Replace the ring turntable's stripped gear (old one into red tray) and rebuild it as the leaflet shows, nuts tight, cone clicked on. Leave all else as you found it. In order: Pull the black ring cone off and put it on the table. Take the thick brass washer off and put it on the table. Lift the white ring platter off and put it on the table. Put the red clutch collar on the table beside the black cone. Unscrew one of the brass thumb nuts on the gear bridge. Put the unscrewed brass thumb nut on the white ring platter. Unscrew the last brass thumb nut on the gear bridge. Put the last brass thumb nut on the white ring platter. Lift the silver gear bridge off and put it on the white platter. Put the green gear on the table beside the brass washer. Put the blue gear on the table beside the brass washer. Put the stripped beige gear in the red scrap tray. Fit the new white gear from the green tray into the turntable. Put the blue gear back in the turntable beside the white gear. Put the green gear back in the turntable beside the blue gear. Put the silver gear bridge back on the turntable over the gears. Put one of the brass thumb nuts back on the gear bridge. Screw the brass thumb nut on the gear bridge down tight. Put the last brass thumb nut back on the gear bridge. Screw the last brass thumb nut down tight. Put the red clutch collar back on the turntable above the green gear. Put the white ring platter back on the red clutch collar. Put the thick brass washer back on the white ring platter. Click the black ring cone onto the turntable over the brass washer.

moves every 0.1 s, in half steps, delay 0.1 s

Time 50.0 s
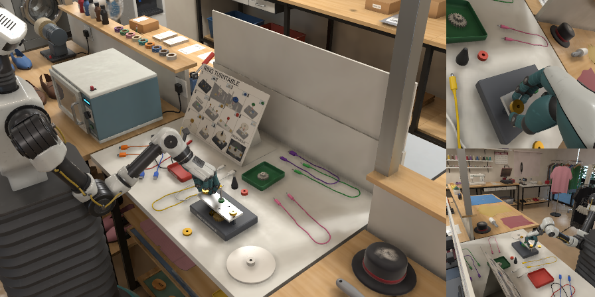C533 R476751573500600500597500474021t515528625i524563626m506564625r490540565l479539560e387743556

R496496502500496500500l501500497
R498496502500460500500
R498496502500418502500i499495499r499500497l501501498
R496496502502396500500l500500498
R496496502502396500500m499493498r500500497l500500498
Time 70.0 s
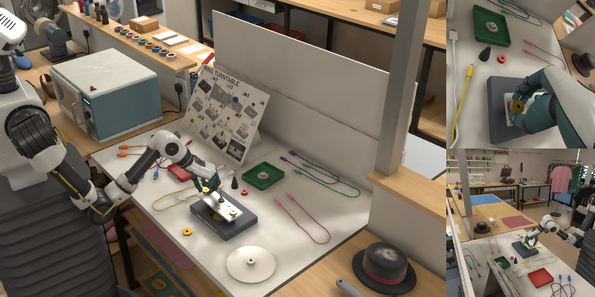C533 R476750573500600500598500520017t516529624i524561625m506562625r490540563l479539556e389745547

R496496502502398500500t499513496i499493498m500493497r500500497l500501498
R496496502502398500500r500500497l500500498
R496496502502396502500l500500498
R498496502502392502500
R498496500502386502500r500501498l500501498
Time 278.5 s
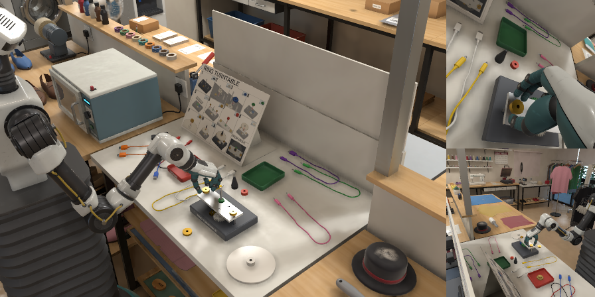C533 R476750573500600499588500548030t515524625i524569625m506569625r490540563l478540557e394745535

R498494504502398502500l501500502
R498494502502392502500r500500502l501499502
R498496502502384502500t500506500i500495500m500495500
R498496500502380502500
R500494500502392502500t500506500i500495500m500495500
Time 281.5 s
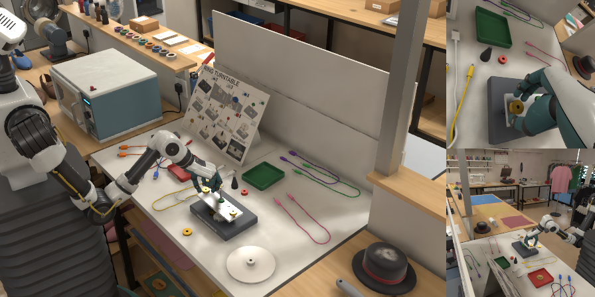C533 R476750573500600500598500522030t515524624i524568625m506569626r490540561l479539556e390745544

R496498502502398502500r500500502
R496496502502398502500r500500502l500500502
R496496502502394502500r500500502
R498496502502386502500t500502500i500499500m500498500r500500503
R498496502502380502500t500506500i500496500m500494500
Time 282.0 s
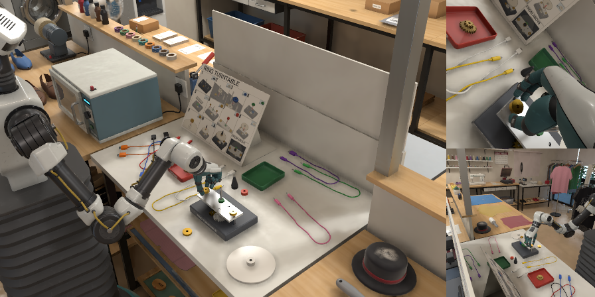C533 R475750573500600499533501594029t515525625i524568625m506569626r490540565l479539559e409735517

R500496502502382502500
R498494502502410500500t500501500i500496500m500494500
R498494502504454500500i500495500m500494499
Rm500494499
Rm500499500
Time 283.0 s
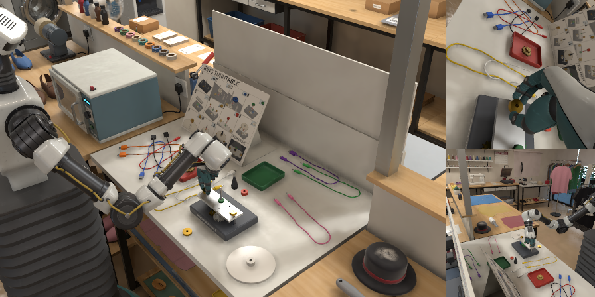C533 R476750573500600500476500597018t515529624i524563626m507561625r490540564l479539558e417730521

R496496502500618498500
R496496504500610498500t504515496r500500497l500500498
R496496504500604498500i499492497r500500497l500500498
R498496504500600498500
R498496502500602500500t505515496r499501497l500501498
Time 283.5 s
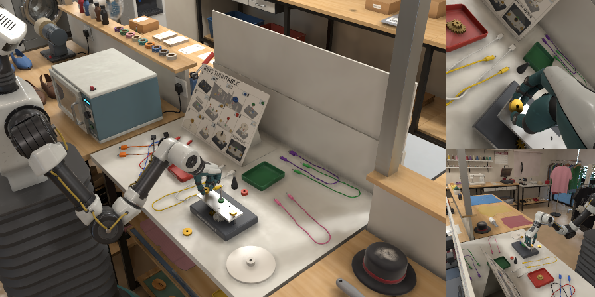C533 R476750573500600500574500567017t513529624i524562625m506560626r491540559l479540554e396744529

R496496502498604500500
R496496504498606500500
R496496504498600500500t503511498i499495499m500495498l500500499
R496496504498570500500t501503499i500498499m500498499l501500500
R498496504498538500500t500499500i500501500m500501500r500500501l500500501
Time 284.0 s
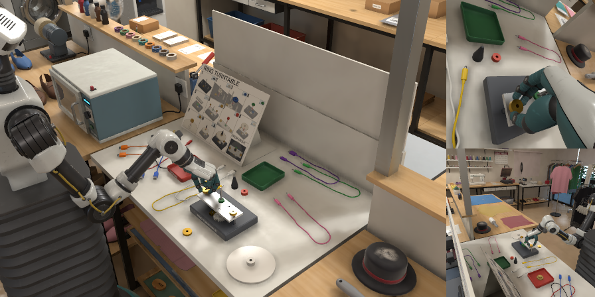C533 R476750572500600501600500492017t514529624i524562625m506560626r490541557l478541552e388744552

R498496504498506500500t500496500i500503500m500503500
R498496504498480500500t501495500i500505500m500506500
R498498502500440500500t501495500i500506500m500508499r500500502l500500502
R498498502500410500500t501499500i500503500l500500503
R496496500500398500500m500503500r500501504l500500503
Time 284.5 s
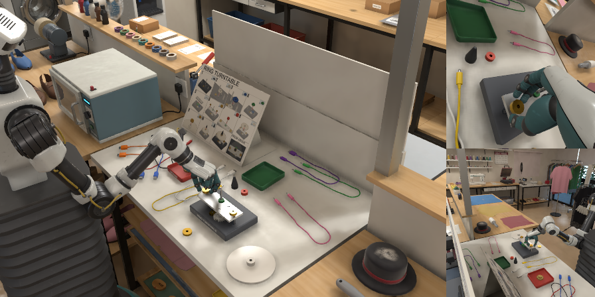C533 R476750573500600500600500495028t514524625i524567625m506567626r490541559l478541553e388744552

R496496500500398500500m501500500r500500504
R496496502500398500500m500499500l500500502
R496496502502398502500m500499500r500500502
R496494502502396502500r500500502
R498496502502392502500r500500502l501500501
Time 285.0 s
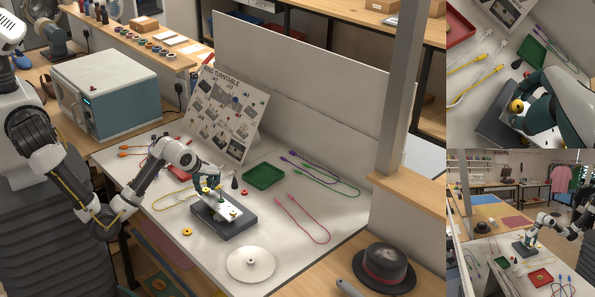C533 R476750573500600499565501576029t514524625i524568625m506569625r490541564l478540557e400742524

R498496502502384502500t501506500i500495500m500495500r500499502l501499502
R500496500502382502500
R500494500504390500500t500506500i500495500m500495500
R498494502504430500500t500500499i500495500m500495500
Rt499500500i500495500m500495500
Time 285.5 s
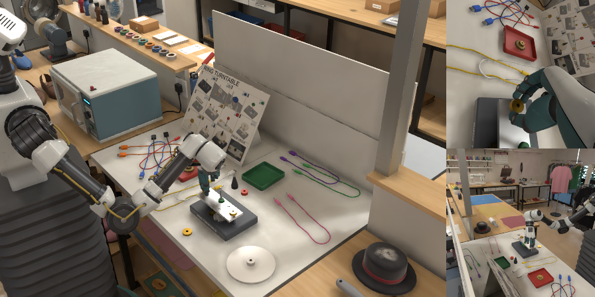C533 R476750573501600500466500594021t516528625i524564626m506564626r490540566l479539559e418729523

Ri499499500m500497500
Rt500509498i499498499m500499499r500500499
Rt500515496i499496498m500497497r500500497l500500498
R498496502498528500500t500514496l501500497
R498496504498574500500t500512497i499494498m500495498r500500497
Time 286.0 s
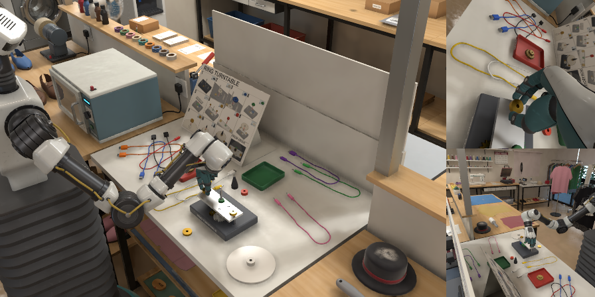C533 R476750573500600500464500593018t516529624i524562625m506563625r490540564l478539558e418729523

R496496504500608500500r500500497l501501498
R496496502500618498500t501513497m500494498r500500497l501500498
R498496504500614498500t502514496r500500497l500500498
R500496504500608498500t503515496i499493498m499492497r500500497l500500498
R500496504500602498500t503516496l500500498
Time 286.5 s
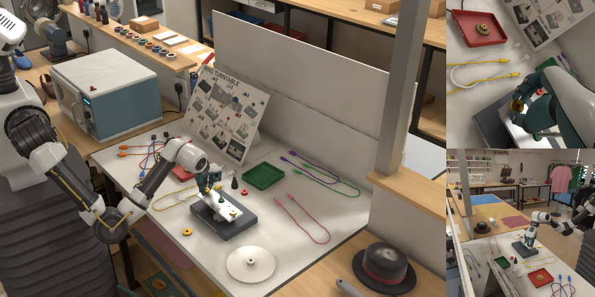C533 R475750573500600500545500589018t514529624i524561625m507563625r490540561l479540555e404738518

R498496502498600500500r500501497l500501498
R498496502498600500500i499494498l500501498
R500496502498602500500
R498496502498606500500t503515495r500501499
R498496502496586500500t501507498i499497499m500497499
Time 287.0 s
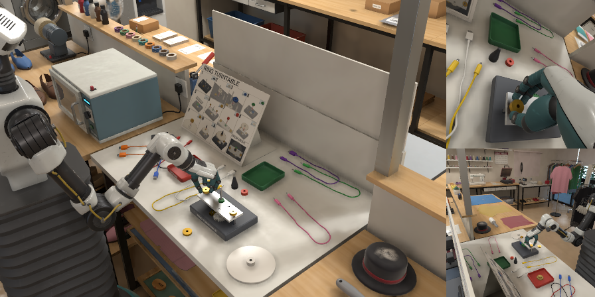C533 R476750573500600501598500518017t515529625i524561625m506562625r490541557l478541552e389745544

R498496502496554500500t500499500i500501500m500501500r500500501l500500501
R498496502498520500500t500497500i500502500m500502500r500499501
R498496502498494500500t500496500i500504500m500504500
R498498502498460502500t500495500i500506500m500506500r500500502l500500502
R496498502500422502500t500497500m500504500r500500504
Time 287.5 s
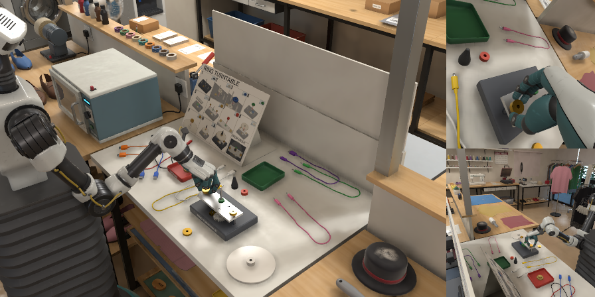C533 R476750573500600500598500479023t515526625i524563625m506565626r490540558l478541553e387743556

R496496500500400500500t500499500r500499504l501498503
R496496500500396500500t500501500r500500505l501498503
R496496502500396500500i499501500m501500500l500500503
R496496502502398502500r499501503l500500503
R496496502502398502500
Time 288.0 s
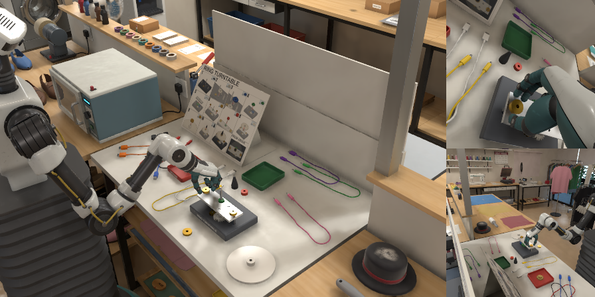C533 R476750573500600499583500555029t515524625i524568625m506569626r491540564l479539557e395744532

R498496502502396502500r500500502
R498498502502388502500t500502500i500499500m500498500l500500501
R498496500502382502500t500506500i500496500m500494500
R498496500502380502500
R498494502504408502500t500503500i500496500m500494500
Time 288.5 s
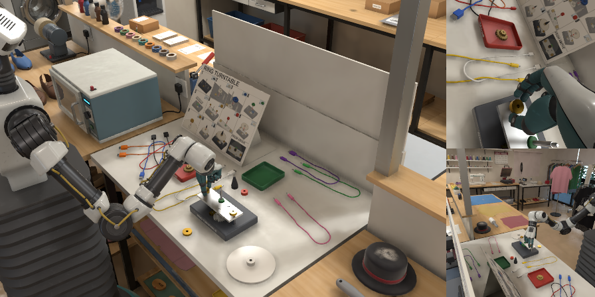C533 R476750573500600499502501600026t515526625i523568625m507567626r490540566l478539559e412733518

R498494504504454502500t500499499i500495500m500499499
R496496502502488500500
Rt500503499i501500500m500499499
Rt500510498i500499499m500496499r500500499
R498496500498510500500t501511498i499498499m500495499r500500497l501500497
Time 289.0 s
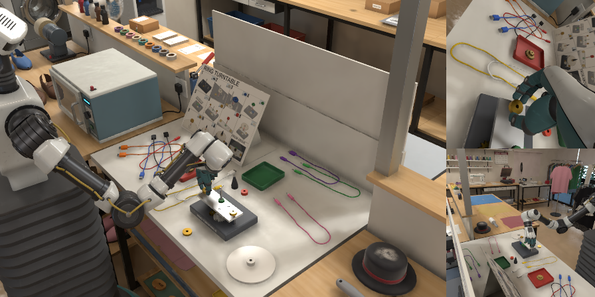C533 R476750573500600501461500592021t515527624i524563626m507563625r490540566l478539559e419729524

R498498502498552500500t501508499i499498499
R498498502498594500500r500500497
R496496502500616500500t501509498i500497499m499495498r500500497l500500498
R496496502500620498500t502511497i499496499l500500498
R496498504500612498500t502512497i499495499m499494498r500500497l500501498
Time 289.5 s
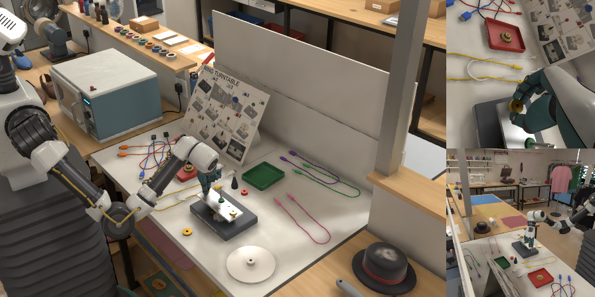C533 R476750573499600499526501597019t514529624i524563625m506562625r490540562l479540556e406737517

R498496504500604498500t503513496i499494498m500492497r500500497l501501498
R498496504500600498500t503514496l500501498
R498496504500602498500r500501497l500501498
R498496502498602500500l500501498
R498496502498606500500i499495499
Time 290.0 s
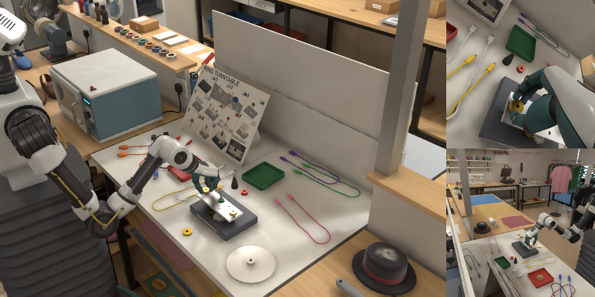C533 R476750573500600501589500545018t514529624i524562625m506562625r491540558l479541553e393745535

R498496504498600500500t502510498i499496499m500495498
R498496504498574498500t500503500i500499500m500498500l500500501
R498496504498538500500t500498500i500501500m500501500r500500501
R498496502498508500500t501497500i500503500m500503500
R498498502498480500500t501496500i500504500m500504500
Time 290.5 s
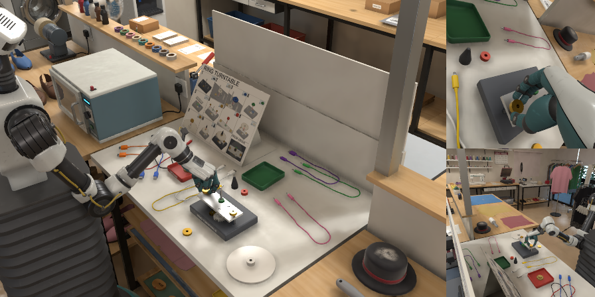C533 R476750573500600501597500477020t513528625i524563625m506563626r491541557l478541552e387743556

R496498502498440500500m500503500
R496496500500408500500i500501500
R498496500500396500500t501499500i500501500m500502500r500499503l500498503
R498496500500398500500t501500500i500501500r500498503l500499503
R496496502502398500500r500499505l500500503
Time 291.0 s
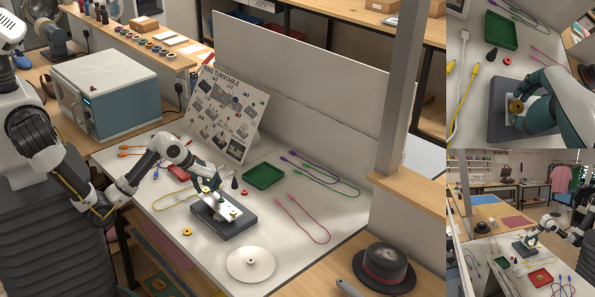C533 R476750573500600499595500531027t514525625i524567625m506567626r491541559l478541553e391745541

R496496502502400502500r499500504l500500503
R496496502502398502500i500501501l500500502
R498494502502392502500r500500502l500500502
R498496500502384502500t501506500i500495500m500494500r500501502l501499502
R500494500502380500500i500493500
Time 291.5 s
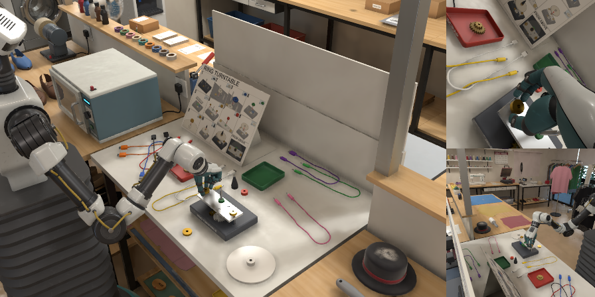C533 R475750573500600499523501597029t515525625i524569626m506568626r490540565l478540558e410734517

R500494502504390500500t500506500i500493500m500494500
R498494504504430502500t500500499i500494500m500499500
Rt499502499i499498499m500498499
R496494500500494500500t499509498i499496499m500496498r500500499
R498496500t500516496i499495498m500494497r500500497l500500497
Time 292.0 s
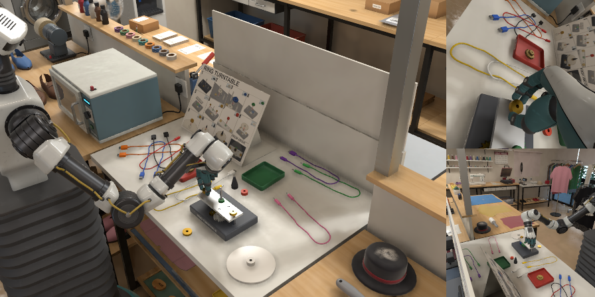C533 R476750573500600500462500592020t516527625i524561626m506563626r490540566l479539559e419729524

Rt500518495i499493498m499493497
R498496502500502500500t500516495m499492497r500500497
R498496502498530500500r500500497l501501498
R498496502498576500500l501501498
R498496502500608498500r500500497l501501498
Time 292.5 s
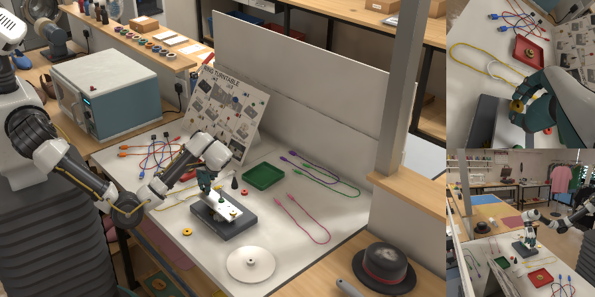C533 R476750573500600500468500595017t517529624i524561626m506562625r490540562l479540556e418729523

R498496502500620498500r500500497l500500498
R498496502500614498500
R498496504500606498500t500515496r500501497l500500498
R500496504500600500500
R500496502498600500500
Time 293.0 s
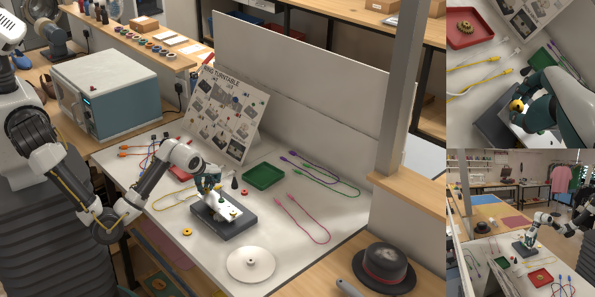C533 R476750573500600501568499573017t515529624i524560626m506562625r490541558l479540553e397743526

R498496502498600500500r499501499l500501499
R498496502498604500500
R498498500498608500500t502515496m500493497
R498496502496588500500t501507498i499497499m500496498
R498496502496554502500t500499500i500501500m500501500r501500500l500499500
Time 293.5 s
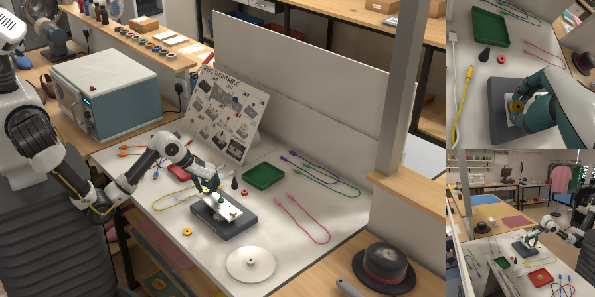C533 R476750573501600501600500491017t515529624i524560626m506562626r490542556l478541551e387744554

R498496502498520502500t500497500i500502500m500502500
R496496500498494500500t500496500i500504500m500504500
R496498500498458500500t500495500i500508500m500506500r500499502l501499502
R496498502500422502500t500497500m500504500r499499504l501499503
R498496502500400502500t501500500i500504500
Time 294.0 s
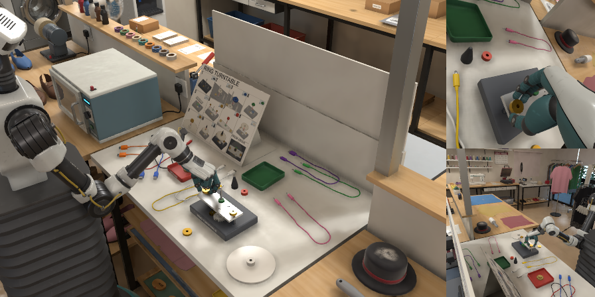C533 R476750573500600500600500494029t514524625i524567626m506568626r491541558l478540552e388745550

R498496502500394500500r500499506l500499505
R496498502502396500500
R494498502502398502500r500500504
R496496502502400502500r500500502l501500502
R498494502502396502500r500500502
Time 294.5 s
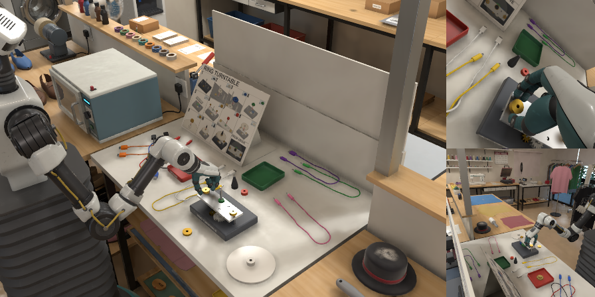C533 R476751573500600499572501570029t515525625i524569626m506569626r490540564l478539558e398743526

R498496502502388502500t500502500i500498500m500498500l500500501
R498496502502380502500t500506500i500494500m500494500
R498496502502380502500
R498494502504410500500t500502500i500494500m500494500
R498494502504454500500t499499500i500494500m500494500
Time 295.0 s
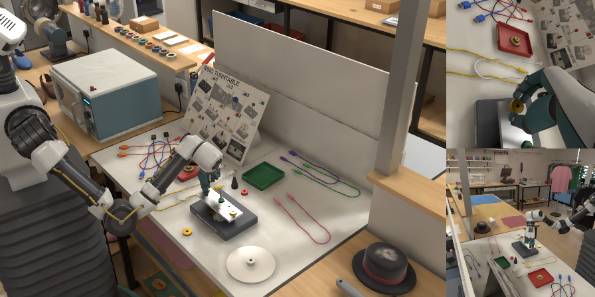C533 R476751573500600499481502598021t516528625i524565626m506564626r490540566l478539559e416731521

Ri500499499m500494499
Rt499504499i499497499m500499499
Rt501511497i499495498m500498498r500501499l501501499
R498496500500510500500t501515496i499493498m500495497r500500497l501501497
R498496500498552500500t501512497
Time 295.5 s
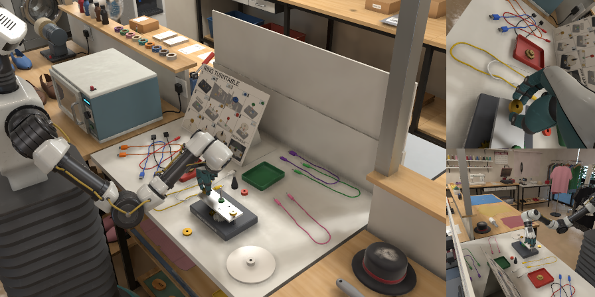C533 R476750573500600500462500592019t515528625i524562626m506561626r490540566l479539559e419729524

R496496502498594500500t501510498r500500497l501500497
R496496502500616500500r500500497l500500498
R496496502500616498500t503512497i498493498m500494498r500500497l500500498
R496496502500610498500t503513496i498492498m500493497r500500497l500500498
R496496504500604498500t504515496m500492497r500500497l500501498
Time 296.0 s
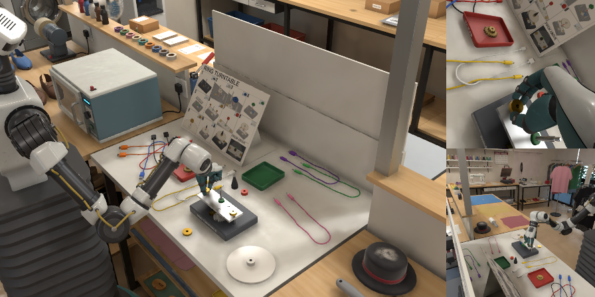C533 R476750573500600500545500589018t514529624i524562625m506561626r490540561l479540555e403740519

R498496504500600498500l500501498
R496496504498600500500r500501498l500501498
R496496502498602500500
R496498504498606500500
R496496504498600500500t503510497i499494498m499495497
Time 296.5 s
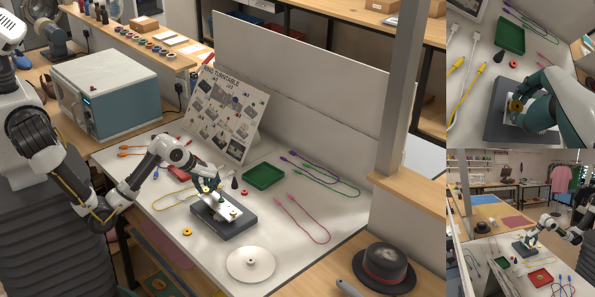C533 R476750572500600501598500518017t515529624i524562626m507561626r491541558l479541552e388745547

R496496504498572500500t501503499i500498499m500499499
R498496504498538502500t500499500i500501500m500501500
R498496504498506502500t500496500i500503500m501503500
R498496504498478500500t501495500i499507500m500506500r500500501l500500501
R496498502498440500500t501495500i499507500m500508500r500499504l500498502
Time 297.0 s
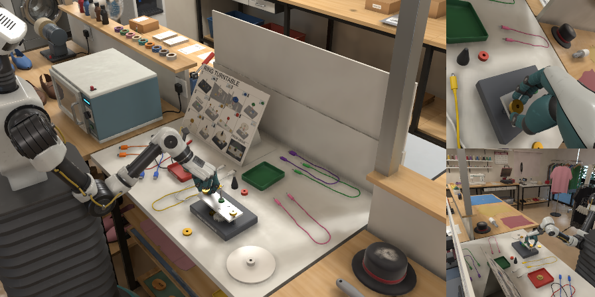C533 R476750573500600501597500476021t514527624i524563626m506563626r491541558l479541552e387743556

R496498502500408500500t501499500i500504500m500506500l500499505
R496496500500396500500m500502500
R498496500500396500500m500499500r500500502l500500503
R496496502500398502500i500499500r500500502l500500502
R496496502502400502500
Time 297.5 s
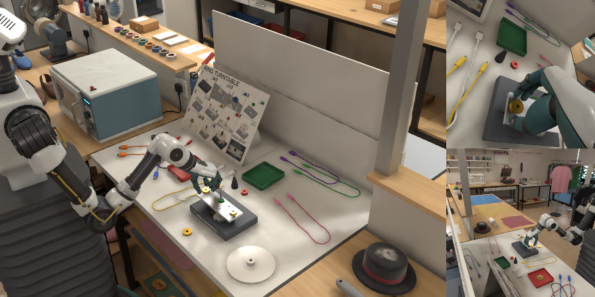C533 R476750573501600499588500548031t515524624i524570626m506570626r491540562l478540557e393745535

R496496502502398502500r499500502l500500502
R498496502502390502500r499500502
R498496502502382502500t500505500i500494500m500494500r500500503l501500502
R500496500502380502500
R500496500502390500500i500493499m500494499
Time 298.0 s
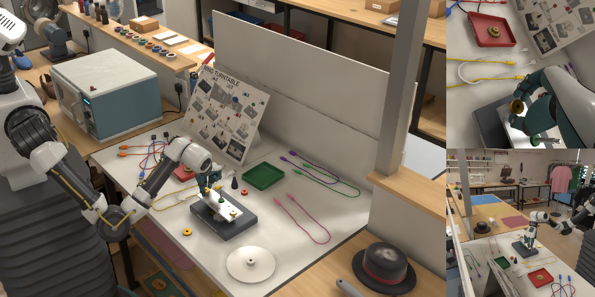C533 R475750573500600499512501599028t515525624i524568626m506568626r490540565l478539559e410734517

R498494502504432500500t500499500i500493500m500494500
Ri500498500m500494500
Rt500506499i499498499m500499499r500500499l500500499
Rt501513497i499496498m500499498r500500497l500500497
Rt501514497i499495498m500498498
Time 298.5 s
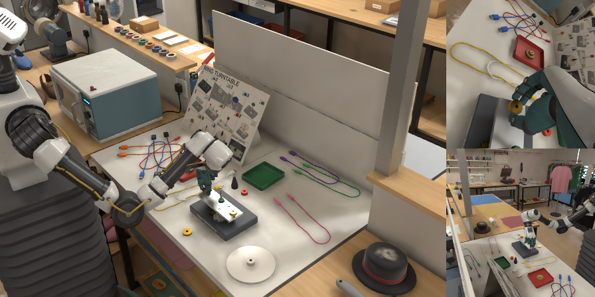C533 R476750573500600501462500592020t515526625i524562626m506561626r490540566l479539560e419729524

R498496502498530500500t501510497r500500497
R496496502498576500500t502510497i499494498m499495498r500500497l501500498
R496496502500606500500t502509498m499496498l501501498
R496496502500616498500t502510497r500500497l501500498
R496496504500614498500t503511497i499494498m500495498r500500497l500500498
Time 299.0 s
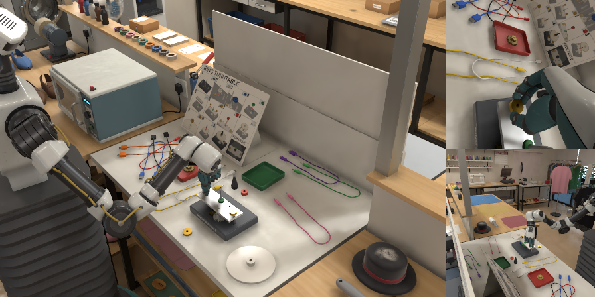C533 R476750573500600499505501600018t514529624i524562625m506562625r491540562l479540556e412733517

R496496504500608498500t503513497i499493498l500500498
R498496504500602498500m500494498r499501497l500500498
R498496504500600500500t504514497l500501498
R498496504498600500500t504514496
R498496504498604500500r500501499l500501499
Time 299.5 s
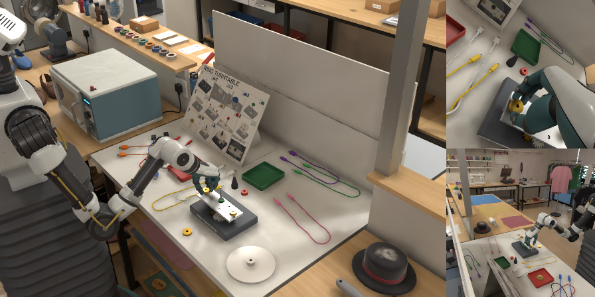C533 R476750573500600501585500553018t514529624i524562625m506561625r490540558l479540553e395744531

R498496504496606500500t504513496
R498496504496588500500t502506499i499497499m500497499
R498496504498556500500t500499500i500500499m500501500r500499500
R498496504498520500500t500497500i500502500m500502500
R498496504498494500500t500496500i500504500m500504500
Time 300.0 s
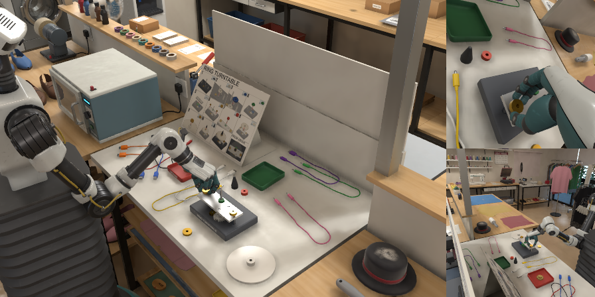C533 R476750573500600500598500478019t513528624i524562625m506562625r490541557l478541552e387743555

R498496502498460500500t501496500i500505500m500504500
R498498500500422500500t500498500
R496496500500400500500t501500500i500503500m500503500r500500503l500498502
R496496500500396500500r500499504l501497503
R496496502500398500500r500502506l500499505
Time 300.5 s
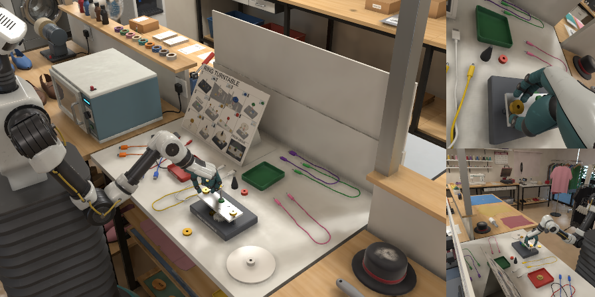C533 R476750573500600499595500531029t514524624i524568625m506568625r490540558l478540553e392745538

R496496502502400502500r500501505l500500504
R496496502502400502500
R498496502502394502500r500500502l500500502
R498496502502386502500t501501500i500499500m500499500r500500502l501500502
R498496500502384502500t501505500i500496500m500495500
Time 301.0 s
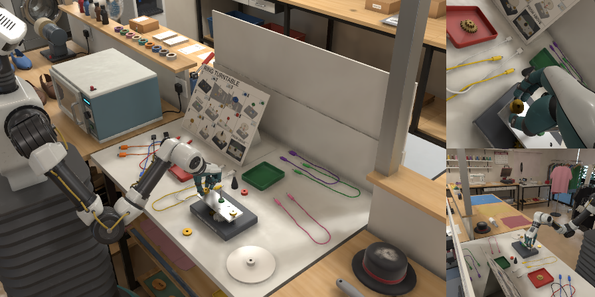C533 R475751573500600499542501591029t514525624i524569625m506569625r490541564l478539558e405738518

R500496500502382500500
R500494502504410500500t500504500i500496500m500495500
R498494504502454502500t500501500i500495500m500495500
Rt499500500m500495500
R496496500500498500500i500495500m500499500
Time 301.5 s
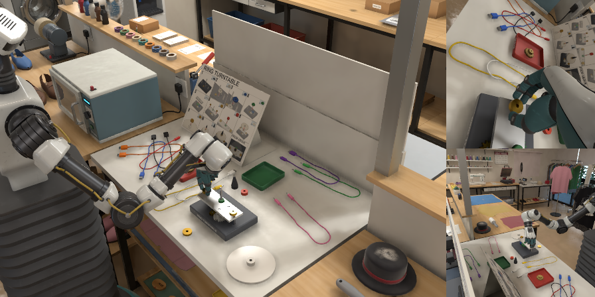C533 R476751573500600500462500593021t516527625i524563625m506563626r490541566l479539559e419729524

Ri500495500
R498496500t499504499i499499500m500497499
R498496500500512500500t500509498i499497499m500494498r500500499l500500499
R498498500500554500500t500512497i498496498m500492497r500500497l500500497
R498498500498594500500m500493497
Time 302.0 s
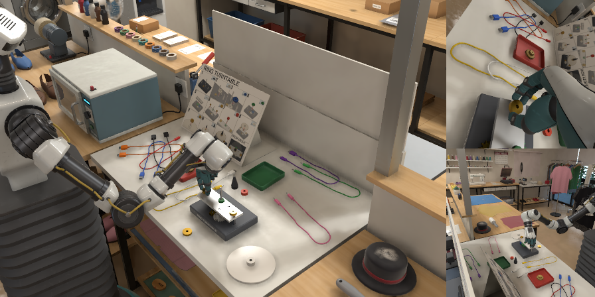C533 R475750573500600500464500593019t516527625i524561626m506561626r490541566l479539559e419729524

R498496500498616500500t500512497i499495498r500500497
R498496502500616498500t501513497i499494498m500492497r500500497l501501498
R498496502500612498500t501514496i499493498m500491496l501501498
R498496502500606498500r499500497l500501498
R498496502498602498500m499490496r499500497l500500498
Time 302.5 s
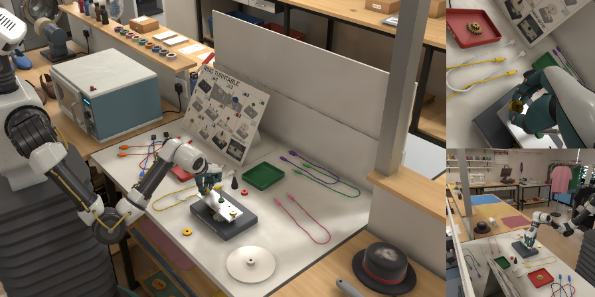C533 R476750573499600500561500579018t516529624i524561625m507562626r491541561l479540555e399742523

R496496502498600498500l500500498
R496496502498602500500r500501497l500501498
R498498502498604500500
R496496502498600500500t501510497i499496498m500493497r500501499l500500499
R496496502496572500500t500503499i500499499m500498499r500499501l500499501
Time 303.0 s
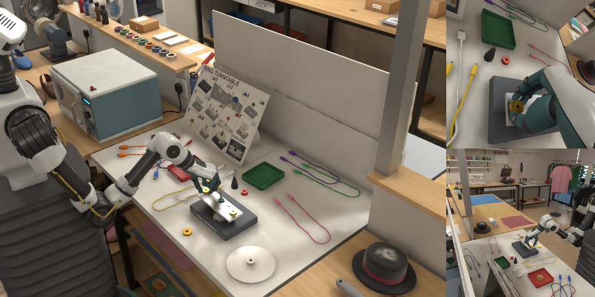C533 R476751573500600501600500509017t515528624i524560625m506561626r490541557l478541552e388745547

R496496502498538500500t500499500i500501500m500501500
R496496502498508500500t500497500i500503500m500503500
R496496502498480500500t500495500i500507500m500506500r500500501
R498498502500440502500t500495500i500508500m500507499r500500502l501499503
R498498500500408502500t500499500i500505500m500505499r500501504l501499504
